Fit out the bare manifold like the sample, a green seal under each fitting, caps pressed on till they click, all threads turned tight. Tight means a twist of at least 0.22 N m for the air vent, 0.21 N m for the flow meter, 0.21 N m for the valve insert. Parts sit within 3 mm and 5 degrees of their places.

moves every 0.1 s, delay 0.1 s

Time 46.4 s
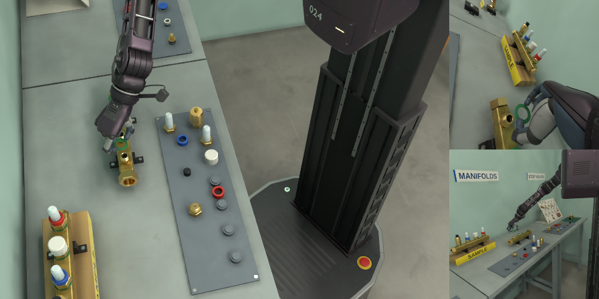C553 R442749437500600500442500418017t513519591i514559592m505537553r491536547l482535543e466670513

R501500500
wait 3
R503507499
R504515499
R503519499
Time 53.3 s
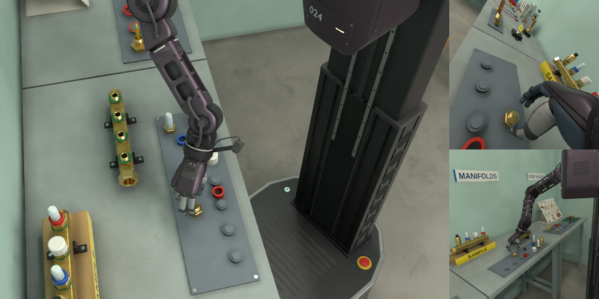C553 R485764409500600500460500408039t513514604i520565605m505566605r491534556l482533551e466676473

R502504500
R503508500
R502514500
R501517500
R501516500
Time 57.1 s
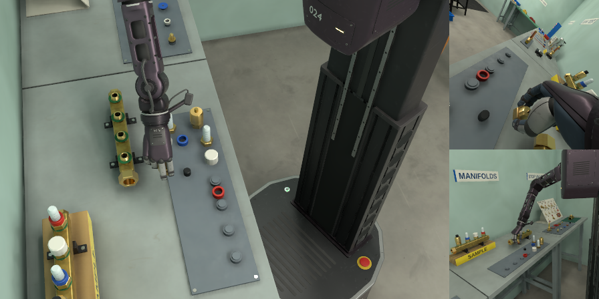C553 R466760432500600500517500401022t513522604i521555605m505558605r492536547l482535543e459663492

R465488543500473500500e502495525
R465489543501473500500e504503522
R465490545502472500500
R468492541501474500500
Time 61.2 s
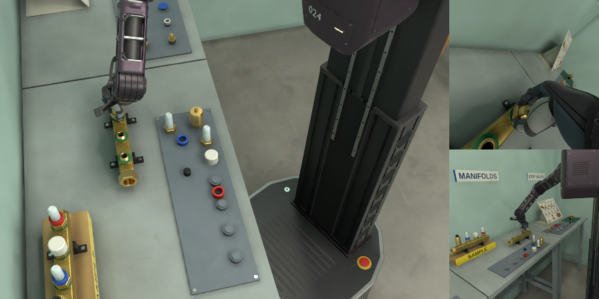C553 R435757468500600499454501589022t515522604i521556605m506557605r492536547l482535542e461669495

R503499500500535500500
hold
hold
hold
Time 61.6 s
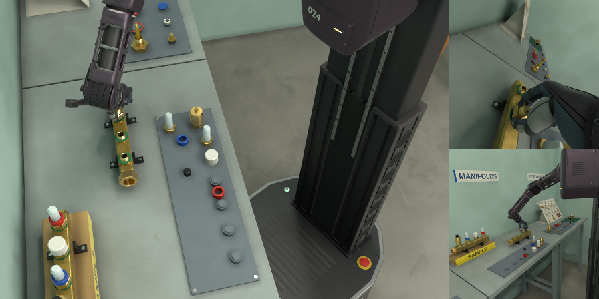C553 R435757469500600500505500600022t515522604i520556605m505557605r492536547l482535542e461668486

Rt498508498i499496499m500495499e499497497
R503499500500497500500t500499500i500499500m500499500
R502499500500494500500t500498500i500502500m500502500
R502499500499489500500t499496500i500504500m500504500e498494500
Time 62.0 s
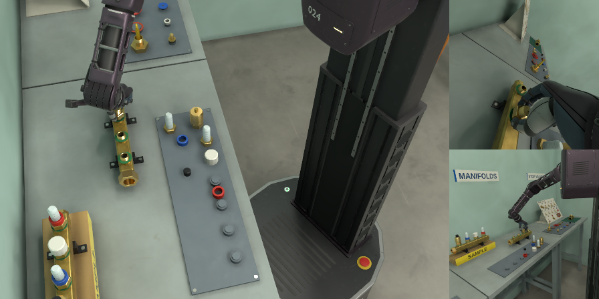C553 R435757469500600500504500600024t516521604i520557606m505558605r492536547l482535542e460667485

R501499500499472500500t498494500i499507500m500507500r500500501l500500501
R500499499500454500500t497494500i499507499r500498505l500499504
R501500500500444500500t498497500i500504500m500503500r500499504l500499503
R501500500500443500500i500501500l501499505e500495533
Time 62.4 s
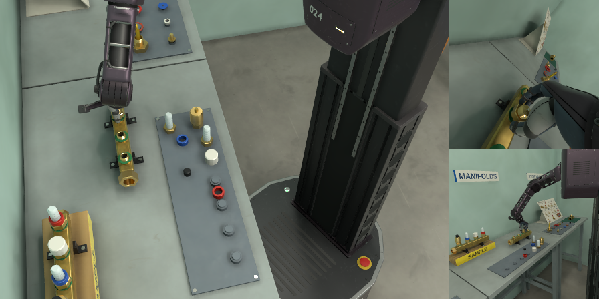C553 R435757468500600500466500594036t514515604i520564605m505564605r492535548l481534544e459663487

R502499500499443499500r500500502e505504547
R502499499499444500500i500499500l501499503e510507553
R501498500499444501500r500500502e513504552
R500498500499443501500r500500502l500500501
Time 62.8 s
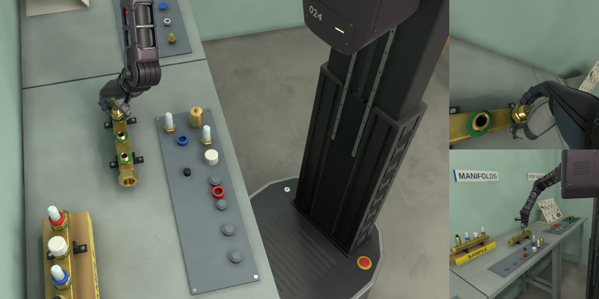C553 R435757468501600500408501539038t513514604i520565605m506565605r492534552l482533549e461663504

R501498500500443501500l500500501e513494540
R501499500500443501500r500500502
R500499501499444500500
R500499500499443500500
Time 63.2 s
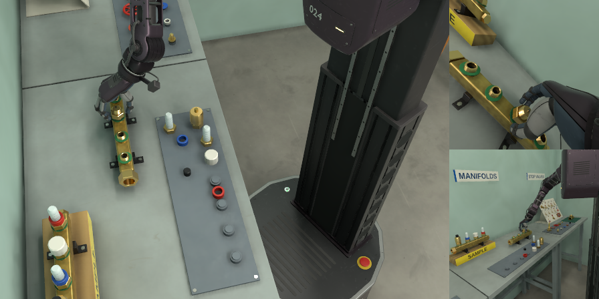C553 R436757468500600501409500459038t513514604i520564605m506565605r492534554l482533550e466661520

R500499500499444500500
R500499501500443500500
R500499501501443500500e499513491
R500499501500443500500
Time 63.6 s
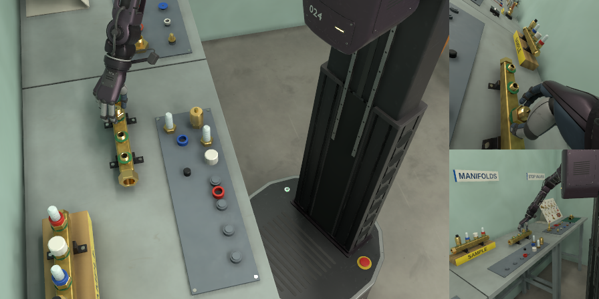C553 R436757468500600500468500405038t513514604i520564605m506565605r492534555l482533550e466660522

R501500502500444499500
R501499500500444500500
R502499499501445500500
R501499498501447499500e494515443
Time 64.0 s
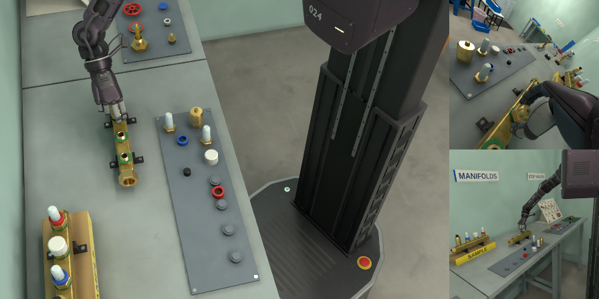C553 R435757469499600500557500418038t513514604i520564605m506565605r492534555l482533550e463670506

R501498498500466499500
R500497498500487500500
hold
hold
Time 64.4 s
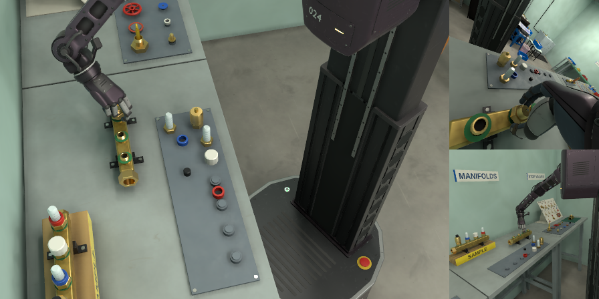C553 R435757469500600500585500447038t513514604i520564605m505565605r492534555l482533550e462672496

R502499499500500500500
hold
Rt500505500i500495500m500495500
R501500500500502500500
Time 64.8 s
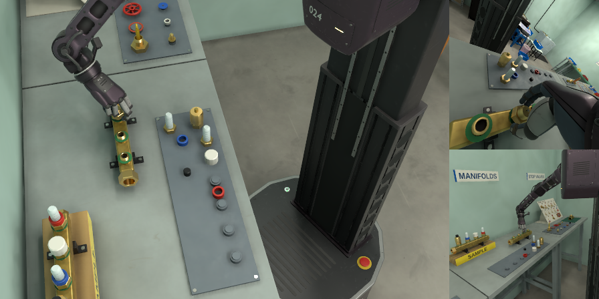C553 R435757469500600500585500447038t513514604i520564605m505565605r492534555l482533550e462672496

R501500500500503500500i500494500m500495500
Rt499504500i500494500m500495500
R502499500500502500500i500499500m500495500
R501499500500503501500t500501500m500494499
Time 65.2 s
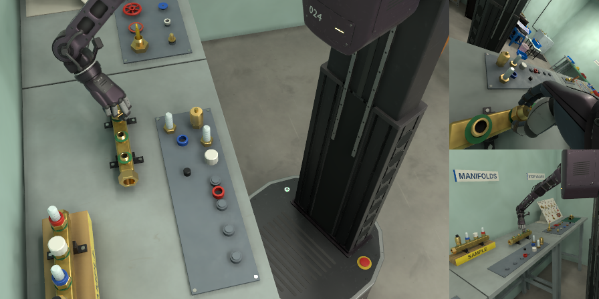C553 R435757469500600500583500445027t513519604i520559606m505559605r492534555l482533550e463672497

Rt501505499i499495499m500497499
R501499500500502500500t501511498i499492498m499495498r500500497l500500498
R501500500500515500500
R501500499500536500500t501512497i499493498m500494497l501500498
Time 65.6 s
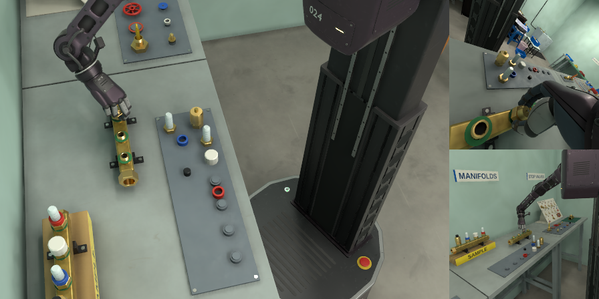C553 R435757469500600500580500440024t513520604i520557605m505557606r492534554l482533549e463671500

R501499499500551500500t501512497i499493498r500500498l501501498
R501499499500557500500t501514496i499492498m500493497r500500498
R501499499500558500500t501515496i499491498r499500498l500500498
R501499499500558500500t501516495m499492497r499500498l500500498
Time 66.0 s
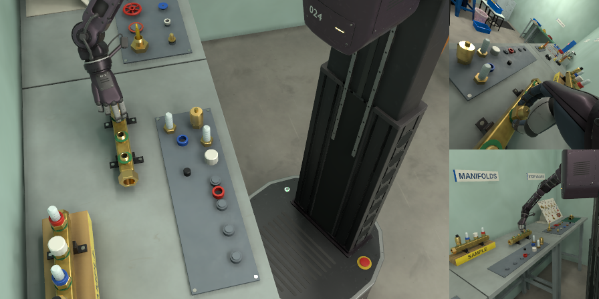C553 R436757469500600501530501405024t513521604i520557605m506557605r492534551l483534547e465666515

R500499499499559500500r500500498
R500499498499558501500m500491497r500501498l500500498
R500498498500558501500e498495498
R500498499500558501500
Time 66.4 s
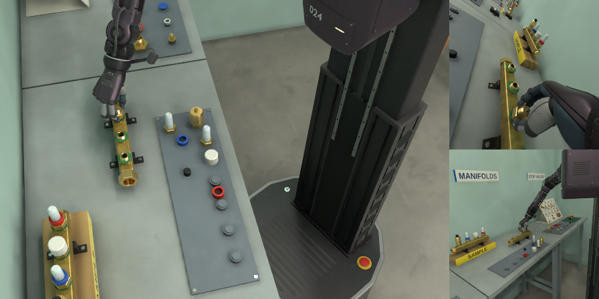C553 R436757468500600500440500420023t512521604i521556605m505557605r492535549l482533544e466659522

R500499500501558500500
R500499500501557500500t502516496r500501499l500501499
R500499500501558500500
R500499501501557500500e492513469
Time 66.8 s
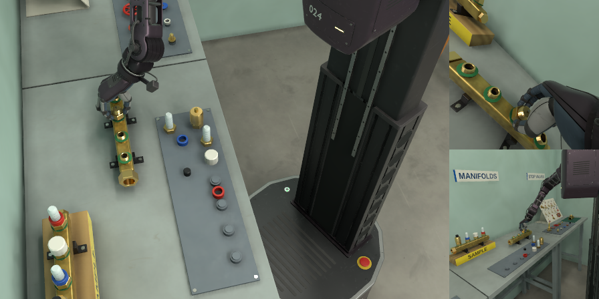C553 R435757468501600500402501481023t512521604i521556605m505557605r492535548l482534544e465663518

R501499501501558500500
R501499501501557500500e493510463
R502500501501557500500t502514496i498493498m500492497l500501500e492502458
R502500501501558500500t501516496i498492498e492495454
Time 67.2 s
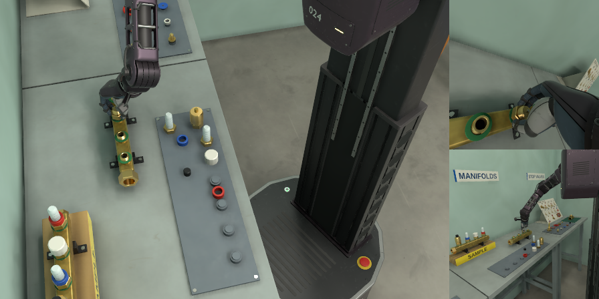C553 R435757468501600500420501560023t513521604i521556605m505557605r492536547l482534543e463668505

R502499501501558500500e494493456
R502499501501558500500e497494459
R502499500500545500500t500516495e499497471
R502499499500522500500
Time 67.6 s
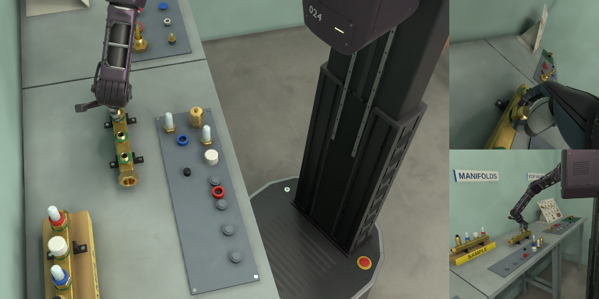C553 R435757469500600500491500600023t514521604i521556605m506556605r492536547l481535543e460666486

Rt501514496i498494498m499493498
Rt501511497i498495498m499494498
Rt501513497i498494498
Rt500506499i499497500m500497499
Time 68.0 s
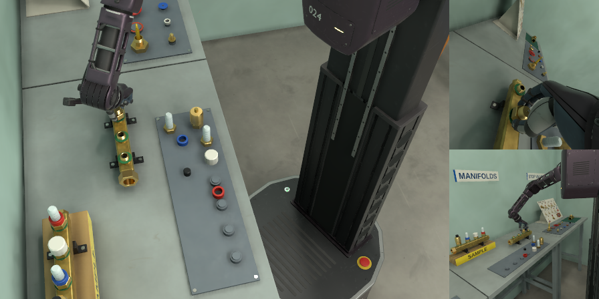C553 R435757469500600500511500599023t514521604i520556605m505557605r492536547l481535543e460666483

R502499500499498500500t499500500i501499500m501500500
R502499500499496500500t500498500i501501500m501502500
R502499500500495500500t500496500i500504500m500504500
R502499499500483500500t499494500i499508500m500507500r500500501l500500501
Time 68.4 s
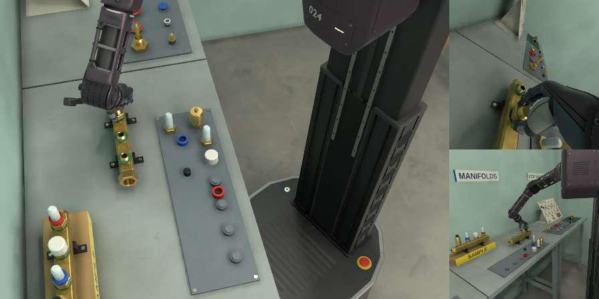C553 R435757469500600499508500600027t514519604i521558605m506559605r492536547l481535543e460666484

R501499499500462500500t499494500m500505500r500499504l501498504e496487508
R501499500500447500500t499498500r500499503l500499503
R502499500500443500500i500501500r500499505l501499504e498492527
R503500500500443500500r500499504l500499503e502500540
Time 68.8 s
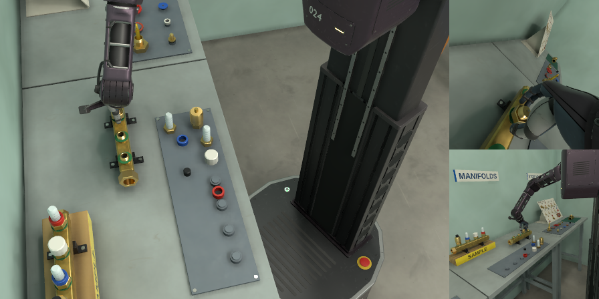C553 R435757468501600500462500593038t513513604i520565606m505564605r492535550l482534546e459662487

R502500500499443500500i500499500r500499504e507506550
R501499499499442500500r500500502e512508556
R500498500499442501500r500500501l501500501
R500499500499443501500e513497544
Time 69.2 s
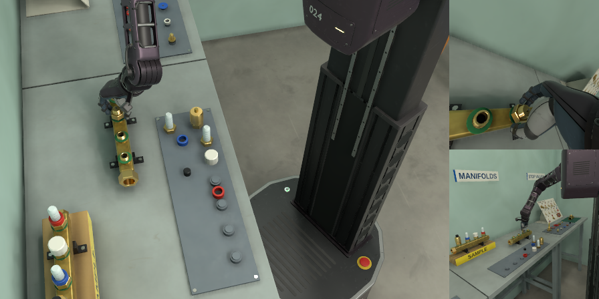C553 R435757468501600501403501524037t513514604i520564606m505564605r492534555l482533549e462663510

R501499500499442501500
R501499501499442501500l500500501
R500499501500442501500
R499499500500442501500
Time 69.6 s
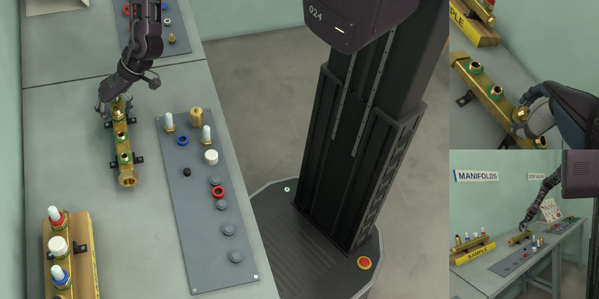C553 R436757468500600500412500453037t513514604i520564606m505564605r492534555l482533550e466661520

R500500501500443500500
R500500502500443499500
R500499502500443499500
R501499501500443500500
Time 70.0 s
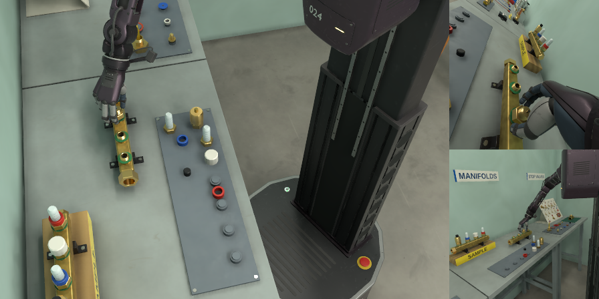C553 R436757468499600500477500403037t513514604i520564606m505564605r492534555l482533550e466661522

R501500500500442500500
R501500499500443499500
R501499499500443499500
R501498498500456500500
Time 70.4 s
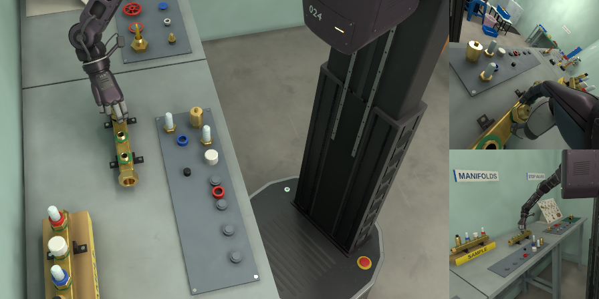C553 R435757469499600500557500418037t513514604i520564606m505564605r492534555l482533550e463668508

R502498498501477500500
hold
hold
hold
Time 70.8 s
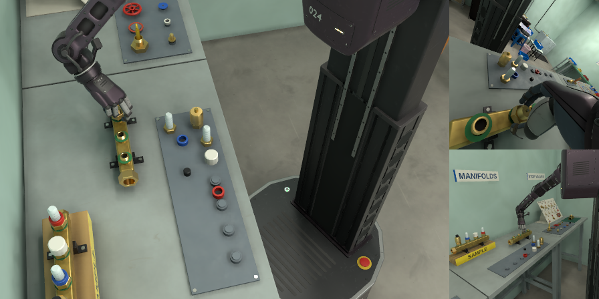C553 R435757469500600500585500447037t513514604i520564606m505564605r492534555l482533550e463672496

R501499499500502500500t500505500i500495500m500495500
hold
R501500500500502500500t500505500i500494500m500495500
R502500500500503500500t500504500i500494500m500495500
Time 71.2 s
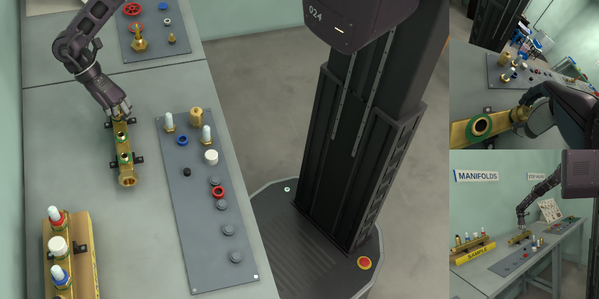C553 R435757469500600500584500445029t513518604i520560606m505560605r492534555l482533550e463672497

Rt500504500i500494500m500495500
R501499499500502500500t500501500i500498500m500499500
R501499500500503500500t501507498i499496498m500497498l500500499
R501499500500507501500t501514496i499493497m499494497r500500497l500500498
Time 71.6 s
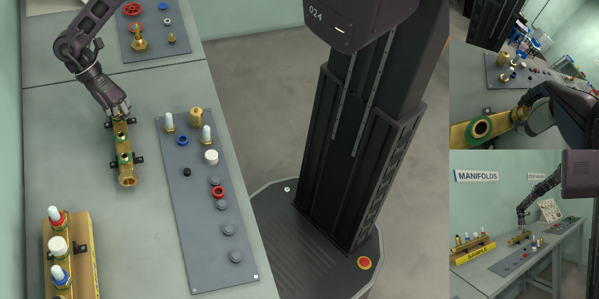C553 R436757469500600500582500443026t513519605i520557606m506558606r492534555l482533550e463672497

R501499499500525501500t502518495i498491497m499492497l501500498
R501499499500544500500l501500498
R501499499499555500500i498491498m500492497r500500498l501500498
R501499499499557500500r500500498l500500498
